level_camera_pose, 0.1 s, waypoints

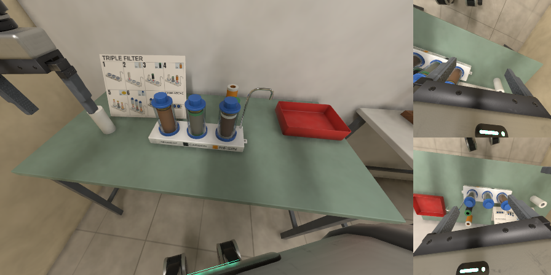R -2 0 285, 0 100 0, -98 0 -21, 110. L -291 161 227, 0 100 0, -100 0 -3, 110. Base. Head -12 48. Camera 490, 0 74 67, 100 0 0
R500500321500600500402500479110 L427540307500600500400500497110 B500500500 E500500

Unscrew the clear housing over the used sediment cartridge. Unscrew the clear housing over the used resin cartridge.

R499500321500600500402500479110 L427540307501600500400501497110 B543500499 E501497
